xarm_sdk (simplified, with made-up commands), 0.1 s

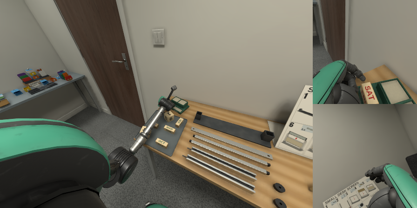R 268 -456 376, 83 50 -24, 56 -74 39, 96, tips 15 -12 123, 21 106 124, 4 106 125, -13 107 122, -28 104 102. L 665 361 49, 69 -14 -71, -20 -98 0, 40, tips 16 -9 125, 15 -84 126, 6 -43 74, -10 -40 66, -22 -39 59. Base. Head 36 32. Camera 140 53 532, 60 50 -63, 58 -81 -9
right.set_servo_cartesian([267.8, -456.2, 376.1, 122.1, -62.9, 92.0])
right.set_gripper_position(850)
right.move_thumb(15.0, -12.0, 123.1)
right.move_index(21.1, 105.6, 124.2)
right.move_middle(3.9, 106.3, 125.3)
right.move_ring(-12.5, 106.7, 121.6)
right.move_little(-28.1, 104.4, 102.2)
left.set_servo_cartesian([665.1, 360.6, 49.2, 179.7, -44.4, -11.3])
left.set_gripper_position(353)
left.move_thumb(15.5, -8.8, 124.6)
left.move_index(14.8, -84.3, 125.6)
left.move_middle(6.1, -43.1, 74.3)
left.move_ring(-9.8, -40.4, 65.8)
left.move_little(-21.6, -39.1, 59.2)
base.move(0.0, 0.0, 0.0)
head.move(35.9, 31.8)

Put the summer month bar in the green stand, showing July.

right.set_servo_cartesian([267.7, -456.3, 376.1, 122.1, -62.9, 92.0])
left.set_servo_cartesian([661.9, 357.9, 80.6, 181.8, -42.7, -16.6])
left.set_gripper_position(343)
left.move_thumb(15.0, -10.8, 124.6)
left.move_index(14.8, -82.2, 125.6)
left.move_middle(6.1, -43.1, 73.6)
left.move_ring(-9.8, -40.4, 65.7)
left.move_little(-21.4, -39.1, 59.3)
